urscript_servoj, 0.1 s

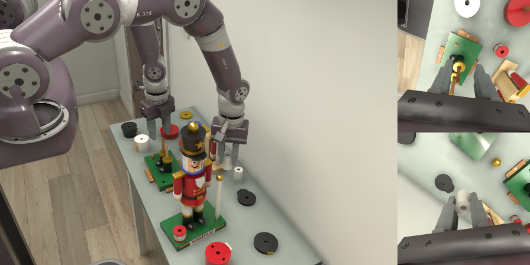R joints -4 60 18 77 -2 25 -49, 508 -159 148, 0 -1 -100, -82 58 -1, 26. L joints -22 36 56 75 2 12 -57, 382 59 130, 0 -1 -100, 98 22 0, 41. Torso joints 920. Base. Camera 116 -797 780, 34 73 -59, 91 -42 1
servoj([-0.0756, 1.0435, 0.3156, 1.3395, -0.0275, 0.4405, -0.8545]) # right
rq_move(185) # right
servoj([-0.3794, 0.6280, 0.9821, 1.3121, 0.0292, 0.2113, -0.9986]) # left
rq_move(145) # left
set_torso([0.920])
set_base([0.000, 0.000, 0.0000])

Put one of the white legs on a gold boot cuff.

servoj([-0.1820, 0.9457, 0.3490, 1.4374, -0.0154, 0.4150, -0.7840]) # right
rq_move(194) # right
servoj([-0.2383, 0.5135, 1.0023, 1.4138, 0.0246, 0.2103, -1.0638]) # left
